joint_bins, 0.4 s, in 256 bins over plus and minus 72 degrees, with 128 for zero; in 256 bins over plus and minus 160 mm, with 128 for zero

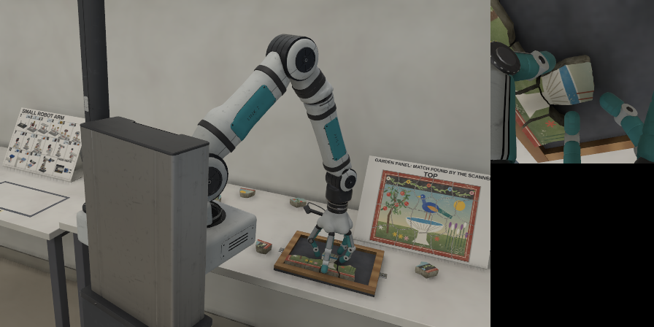R joints 21 38 115 1 27 34, 500 -165 42, 0 0 -100, 56 -83 0, 61, tips 0 -39 147, 111 -36 130, 22 31 146, -23 31 146, -107 -35 134. Torso joints 715. Base. Camera -648 -639 746, 77 55 -33, 59 -80 5

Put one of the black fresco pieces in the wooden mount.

135 129 112 128 142 110 104 128 128 128 128 128 128 128 128 128 128 128 128 128 128 128 128 128 128 128
